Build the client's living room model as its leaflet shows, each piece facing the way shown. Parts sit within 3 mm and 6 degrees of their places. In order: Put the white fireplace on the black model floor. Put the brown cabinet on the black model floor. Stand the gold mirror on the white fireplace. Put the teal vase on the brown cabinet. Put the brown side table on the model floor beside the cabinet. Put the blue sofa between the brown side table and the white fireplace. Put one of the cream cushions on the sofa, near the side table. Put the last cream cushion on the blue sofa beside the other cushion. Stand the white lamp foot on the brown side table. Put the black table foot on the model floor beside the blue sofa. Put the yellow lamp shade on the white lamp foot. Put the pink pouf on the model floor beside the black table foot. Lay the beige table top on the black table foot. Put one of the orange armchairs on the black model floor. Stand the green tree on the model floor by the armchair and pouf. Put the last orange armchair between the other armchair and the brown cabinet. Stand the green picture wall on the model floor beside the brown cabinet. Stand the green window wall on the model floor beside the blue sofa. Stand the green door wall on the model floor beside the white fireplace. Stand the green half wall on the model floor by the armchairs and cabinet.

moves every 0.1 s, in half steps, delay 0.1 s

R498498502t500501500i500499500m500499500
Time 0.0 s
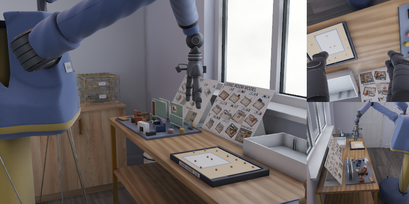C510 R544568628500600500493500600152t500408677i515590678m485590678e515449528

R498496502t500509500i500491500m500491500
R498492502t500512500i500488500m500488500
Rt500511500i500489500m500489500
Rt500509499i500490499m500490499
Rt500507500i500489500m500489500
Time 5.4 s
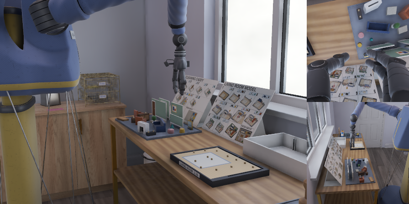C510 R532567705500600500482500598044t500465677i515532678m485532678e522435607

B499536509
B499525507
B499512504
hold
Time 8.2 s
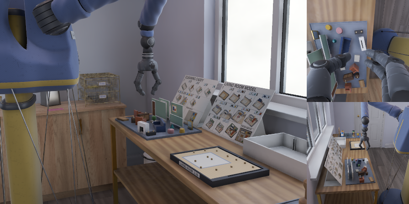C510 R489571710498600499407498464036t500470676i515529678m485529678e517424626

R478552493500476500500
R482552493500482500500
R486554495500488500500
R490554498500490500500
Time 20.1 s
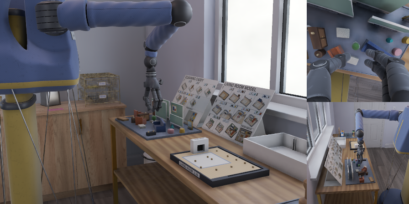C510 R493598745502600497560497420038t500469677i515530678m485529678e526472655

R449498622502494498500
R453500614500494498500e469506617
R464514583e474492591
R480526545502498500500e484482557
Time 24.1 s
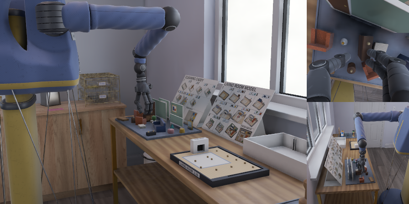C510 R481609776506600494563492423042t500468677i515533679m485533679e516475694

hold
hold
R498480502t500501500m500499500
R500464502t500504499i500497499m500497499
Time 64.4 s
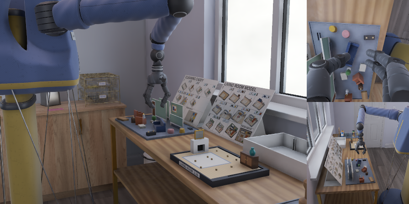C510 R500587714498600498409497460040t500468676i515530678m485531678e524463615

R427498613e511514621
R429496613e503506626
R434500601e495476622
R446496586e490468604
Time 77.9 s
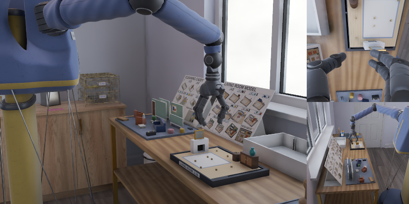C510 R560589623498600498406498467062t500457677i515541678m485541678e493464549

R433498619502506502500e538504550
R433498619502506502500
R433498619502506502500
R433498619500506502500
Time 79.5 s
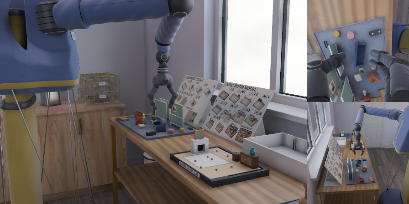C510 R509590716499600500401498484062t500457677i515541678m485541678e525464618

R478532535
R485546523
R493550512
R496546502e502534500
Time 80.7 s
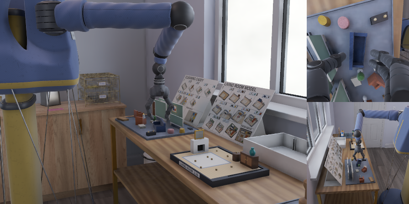C510 R504607724498600500401498486062t500457677i515541678m485541678e526477629

R496546500
R498542502
R498536502e500522502
R498528502
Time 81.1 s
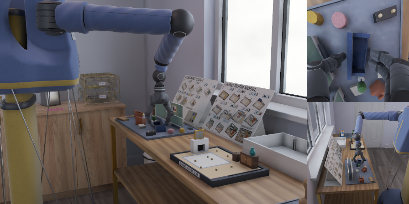C510 R504618724498600500401498486062t500457677i515541678m485541678e526484630

R498514500
Rt500504500i500496500m500496500
Rt500505500i500495500m500495500
hold
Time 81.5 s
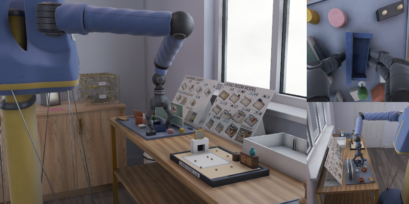C510 R505621724499600500401499486061t500457676i515541678m485541678e526486631

Ri500495500m500495500
Rt500505500i500495500m500495500
Rm500495500
Rt500503500i500498500m500498500
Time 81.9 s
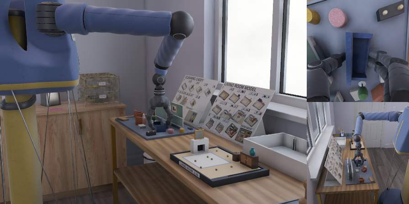C510 R505621724499600500401499486055t500459676i515536678m485537678e526486631

Rt500509499i500494499m500494499
Rt500515497i500490498m500490498
Rt500516496i500489497m500489497
R494502500t500516496i500489497m500490497
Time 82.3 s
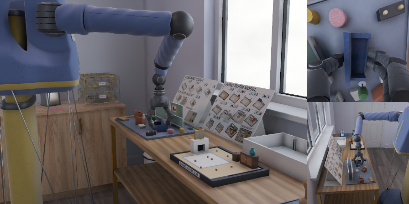C510 R505621724499600500401499486048t500462676i515532678m485533678e526486631

R494492500m500490498
R494482500
R498472502500500502500t500515497
R498472502
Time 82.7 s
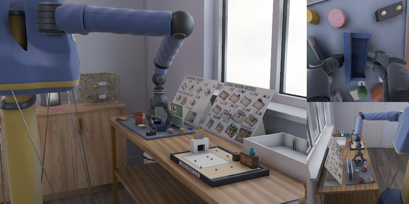C510 R504620724499600500401499486047t500463676i515532678m485532678e526485630

R498482502
hold
R498496502
hold
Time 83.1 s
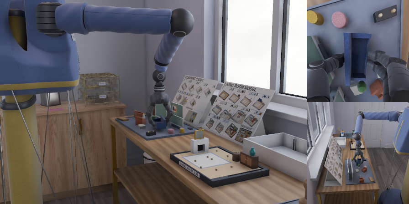C510 R504616724498600500401498486047t500463676i515532678m485533678e526483630

R498492500
R498472498
R502444494
R513416477500498500500t500513497i500490498
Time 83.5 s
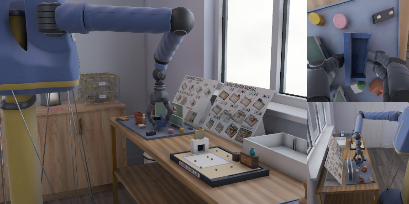C510 R505613723498600500401498486047t500463676i515532678m485533678e526482629

R526402455500496500500e493426434
R541416428500494500500e486430409
R556440406498494500500e479452395
R563470393498494500500e473478385
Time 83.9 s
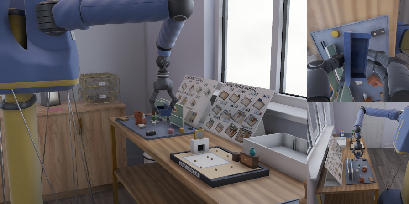C510 R511595711499600501402499483047t500463676i515532678m485533678e525467616

R565486389500494500500e469482389
R567494389500494500500
R565498391498494500500
R563498389498492500500
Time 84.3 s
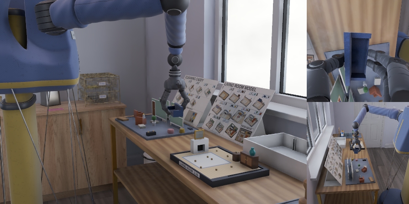C510 R526592687498600501402498478047t500463676i515532678m485533678e518463592

R565496389498492498500e458494408
R565496389500494498500e457494418
R565496391500494498500e457496422
R565496389498494498500e459496430
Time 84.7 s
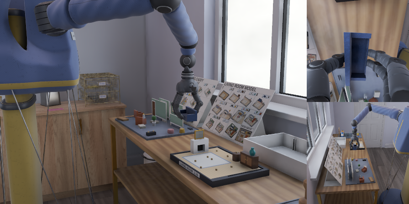C510 R540592663498600501404499473047t500463676i515532678m485533678e509462573

R565498389498494498500e463500440
R565496389498492498500e464502446
R563496393500492498500e468502455
R554498406500494498500
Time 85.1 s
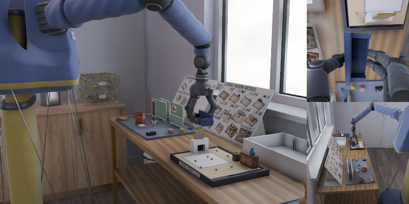C510 R555592639499600500405499467047t500463676i515532678m485533678e500461559

R547496422498496498500
R537496440498496498500
R530498447
R526502451498498498500
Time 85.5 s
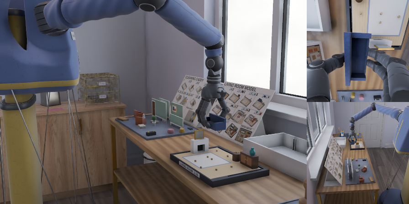C510 R564593622499600501407499464047t500463676i515532678m485533678e495461552

R522508451e492504490
R520514451500496498500e496506496
R520520453
R514528457500498500500
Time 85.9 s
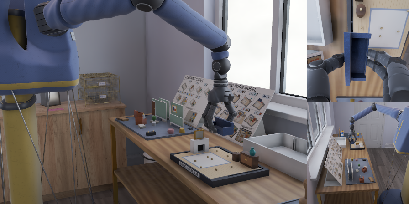C510 R570596611500600501407500462047t500463676i515532678m485533678e493462550

R508534462500498500500
R501542472
R495548480498498498500
R488548489
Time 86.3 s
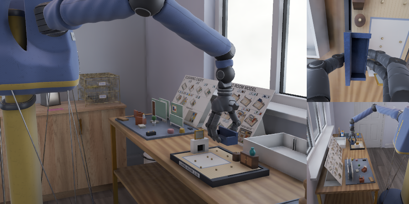C510 R571605603499600501408499461047t500463676i515532678m485533678e493466549

R486540495
R490524500
hold
R498496502
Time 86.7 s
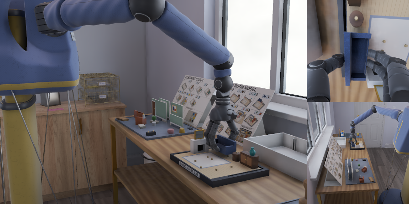C510 R570613602500600500408500460047t500463676i515532678m485533678e493470548

hold
hold
hold
R498504502
R496512502
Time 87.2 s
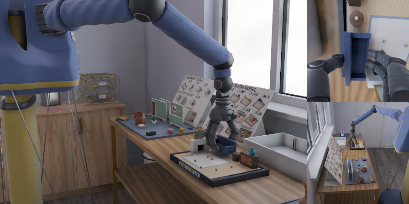C510 R570613602500600500408500460047t500463676i515532678m485533678e493471548

R496514502
R498510502
R498508502
R496510502e508504508
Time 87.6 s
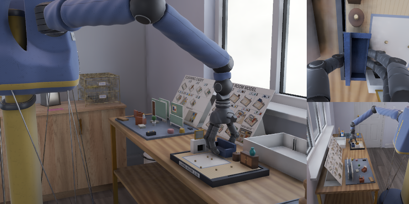C510 R570616602500600500408500460047t500463676i515532678m485533678e494472549

Re506504506
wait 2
Rt500510498i500492498m500492498
Rt500503500i500497500m500497500
Rt500499500i500501500m500501500
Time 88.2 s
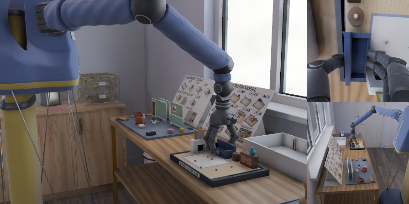C510 R570617602500600500408500460048t500462676i515532678m485533678e494472550

Rt500498500i500502500m500502500
Rt500497500i500504500m500504500
Rt500497500
Rt500496500i500503500m500503500
Ri500503500m500503500
Rt500495500
R498500502i500503501m500503501
R498496502t500494501i500503501m500503501
R498476502t500494501
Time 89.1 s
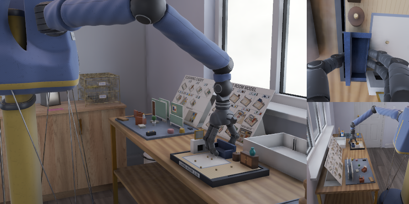C510 R570617602500600500408500460055t500459676i515536678m485537678e494472550

R496452500t500501500
R496432500t500503500i500502500m500501500
R496424502i500501500
R498408504e488462489
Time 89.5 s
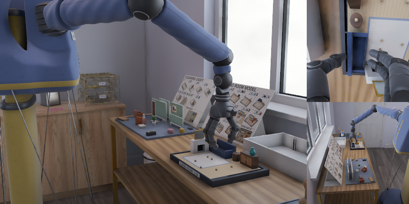C510 R570607602500600500408500460058t500458676i515539678m485539678e492469547

R496398508500498500500t500503500i500498500m500498500e490452496
R470418545496484500500i500497500m500497500e500458506
R440454584492470500500t500503500
R427478609488462499500t500505499i500496499m500496499
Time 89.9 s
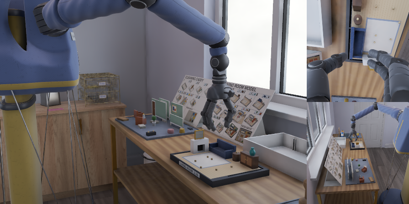C510 R566590608501600499412501453054t500461676i515537678m485537678e489460545

R423494615488460497500t500500501i500499500m500499500
R421498615490460498500t500500501e544486558
R419498613490460498500i500501500m500501500e545484562
R419496615490460496500i500501500m500501500e549488570
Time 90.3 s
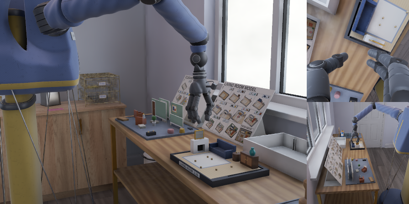C510 R550588632505599491429498430051t500462677i515536678m485536678e496456554

R417498615492460494500e549492576
R419498613492460494500t500500499e550490586
R421498613494460494500e550492594
R421496615494460494500e550496602
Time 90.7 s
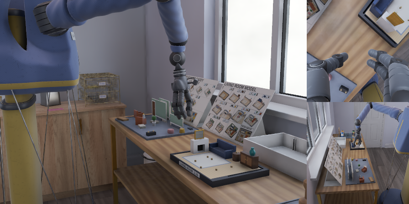C510 R533588656514598487453495412052t500462677i515536678m485536678e507452571

R419498613494460492500e549498614
R419498611494460492500e545500620
R419498611496460492500e539502628
R419500611496460492500e534504636
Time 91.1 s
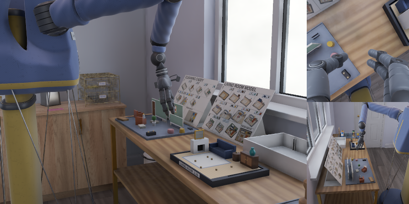C510 R517588680524596489480493402052t500462676i515536678m485536678e518450597

R421496611496460490500e528502645
R421498613498460490500e520508649
R419500611500460490500e510512649
R419498611500460490500
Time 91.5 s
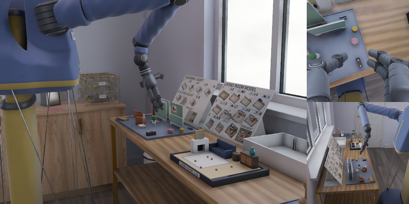C510 R501588704534594495509492401052t500462676i515536678m485536678e524450630

R421498609501460488500
R427498603502464490500
R434500591502468492500e481510613
R447506570502474494500e474492601
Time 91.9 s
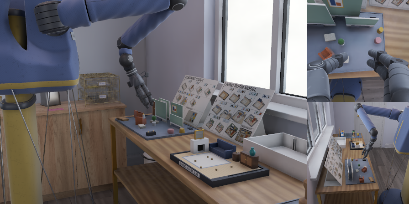C510 R485588727540591506536490407052t500462676i515536678m485536678e523453664

R460516552502480494500e472478589
R479534527e479488561
R491550512500496500500e495520528
R498558502e506548504
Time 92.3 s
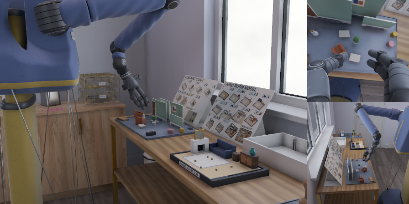C510 R479594736543590511546489412052t500462676i515536678m485536678e517450685

R498558500
R498554500
R498546502
R496528500
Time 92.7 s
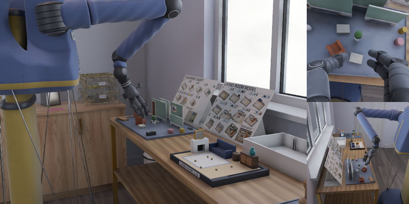C510 R479607736542590511546489412052t500462676i515536678m485536678e518460688

hold
hold
hold
R496516502
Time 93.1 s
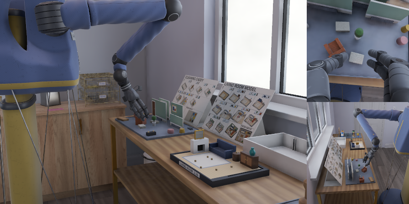C510 R479609736542590511546490412052t500462676i515536678m485536678e518464688

R496536502500500498500
R496544502
R496540500
R494530500
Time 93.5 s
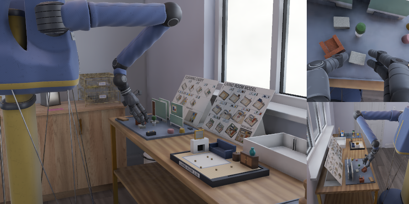C510 R479617736543590511546489412052t500462676i515536678m485536678e518470689

R496520500
R498510502
Rt500503501i500496500m500496500
R500504500500500500500t500503501i500495500m500495500
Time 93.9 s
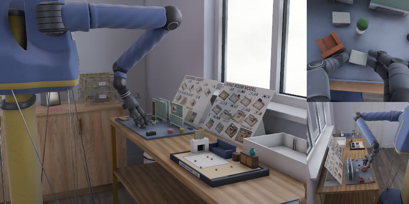C510 R478620736543590512546490412051t500463676i515536678m485536678e518475689

Rt500503501
Rt500500501i500501500m500499500
R500504500t500503500i500499500m500498500
Rt500505499i500498499m500497499
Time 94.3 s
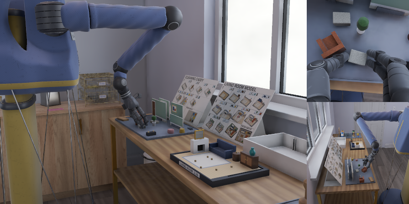C510 R478620736542590513547491412047t500464677i515533678m485534678e519475687

R500502500
R500492500t500506499i500496499m500495499
R500482500t500506499e498480506
R498474500
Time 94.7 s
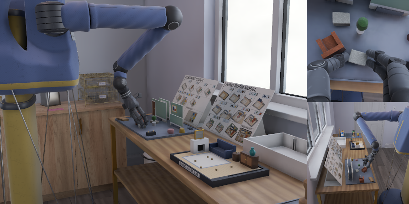C510 R478619736542590513546491412043t500466676i515530677m485534678e518475688

R498472502m500493499
R496482502t500505499i500499500
hold
hold
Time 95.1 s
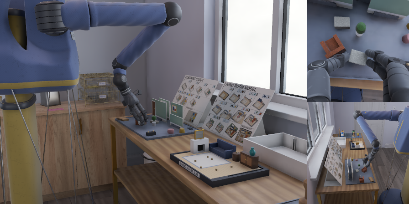C510 R478615736542590512546490412042t500467676i515528677m485534678e518470689

hold
R496472498
R496444492500502500500
R501412480500510500500
R510396462498518502500e502400460
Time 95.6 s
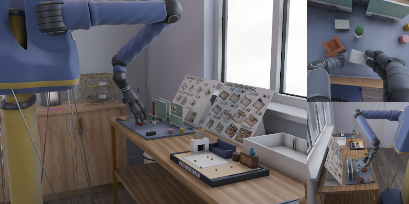C510 R478609735543590512546490412042t500467676i515528677m485534678e518465688

R526398443498532506500e507396428
R541416426498544508500e514412397
R554444412500554510500e517440377
R560468408500558510500e520464367
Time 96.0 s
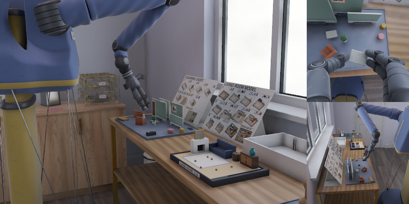C510 R483589724541591503527491404042t500467676i515528677m485534678e519445675

R564486409502558510500e518482361
R564496411502558510500e514494356
R564498411504558510500e506498354
R562496411504558508500
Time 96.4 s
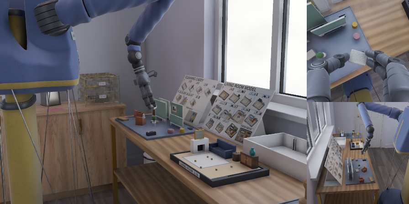C510 R497586703532594489485494401042t500467676i515528677m485534678e522439647

R562496409506558508500
R562498409506558508500
R562496409508558506500e476510359
R562496411508558504500e470508367
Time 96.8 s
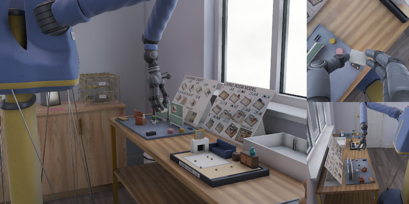C510 R510586683519597482446495416042t500467676i515528677m485534678e520440616

R562498411508558502500e466512370
R562498411508556502500e461516376
R562496411510556500500e455518378
R562496409510558500500e453520388
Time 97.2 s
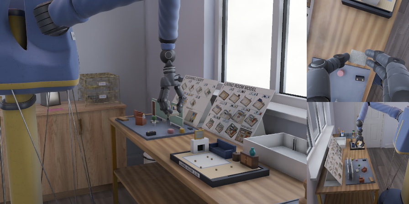C510 R524586663508598483416498446042t500467676i515528677m485534678e513442589

R560496408510558498500e450522396
R560498410510556496500e450532402
R560498410510556496500e446554398
R560498408508556496500e448554408
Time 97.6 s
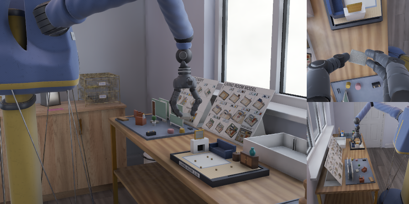C510 R537586644502599490401501486042t500467676i515528677m485534678e502446566

R560498408508556494500e449542422
R558496412508556492500e453526436
R549496424506548492500
R541496438504540494500
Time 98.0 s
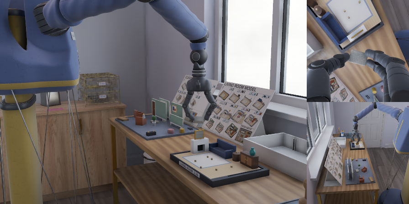C510 R550586624501600496404502528042t500467676i515528677m485534678e491455548

R534498447502536494500
R532500453502532494500
R530504455502530494500
R530510455502528494500e487510485
